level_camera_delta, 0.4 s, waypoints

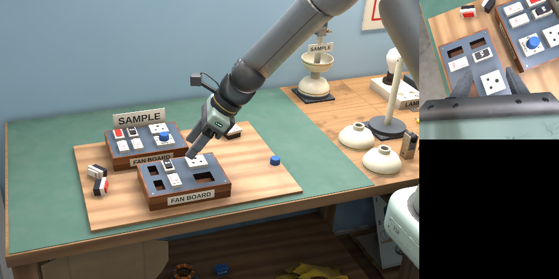R -31 673 1103, -56 83 -1, -2 0 100, 62. Base. Camera 1578, 1 51 86, 100 -2 0

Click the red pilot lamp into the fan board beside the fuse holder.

R498502500500500500500 B584500501
